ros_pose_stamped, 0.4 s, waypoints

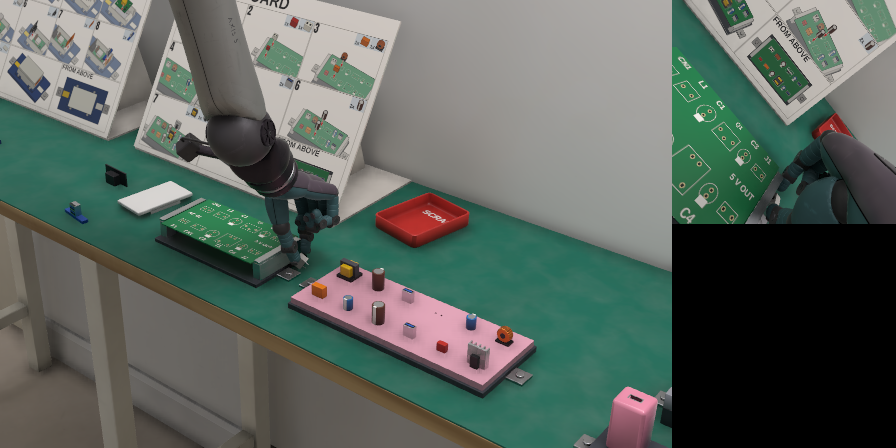R 482 278 29, 10 -6 -99, 47 88 0, 6, tips 15 32 125, 16 62 126, 6 44 75, -10 40 66, -22 39 59. Camera 523 -934 726, 0 88 -48, 100 0 0
pose: {position: {x: 0.4816, y: 0.2784, z: 0.0287}, orientation: {x: 0.244, y: 0.968, z: -0.016, w: 0.058}}
gripper: {position: 0.0056}
thumb: {thumb_x: 0.0149, thumb_y: 0.0321, thumb_z: 0.1246}
index: {index_x: 0.0157, index_y: 0.0617, index_z: 0.1257}
middle: {middle_x: 0.0062, middle_y: 0.0438, middle_z: 0.0746}
ring: {ring_x: -0.0098, ring_y: 0.0400, ring_z: 0.0661}
little: {little_x: -0.0215, little_y: 0.0391, little_z: 0.0594}

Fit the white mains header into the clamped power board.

pose: {position: {x: 0.4824, y: 0.2783, z: 0.0213}, orientation: {x: 0.244, y: 0.968, z: -0.016, w: 0.058}}
gripper: {position: 0.0055}
thumb: {thumb_x: 0.0148, thumb_y: 0.0319, thumb_z: 0.1247}
index: {index_x: 0.0156, index_y: 0.0620, index_z: 0.1258}
middle: {middle_x: 0.0062, middle_y: 0.0437, middle_z: 0.0740}
ring: {ring_x: -0.0098, ring_y: 0.0401, ring_z: 0.0659}
little: {little_x: -0.0213, little_y: 0.0391, little_z: 0.0595}
